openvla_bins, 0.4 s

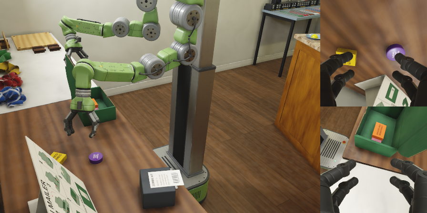R -457 -228 1642, 28 96 -10, -70 12 -70, 59, tips 18 -38 147, 18 38 147, -18 38 146, -18 -37 147. L -319 106 1198, -8 98 15, 99 9 -6, 72, tips 18 44 146, 18 -44 146, -18 -44 147, -18 44 146. Base. Camera 800, 3 -87 -50

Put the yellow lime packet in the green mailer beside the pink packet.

128 128 128 128 128 128 121 128 128 128 128 128 128 128 128 128 128 128 128 75 148 100 111 149 139 147 128 128 128 128 128 128 128 128 128 128 128 128 128 128 128
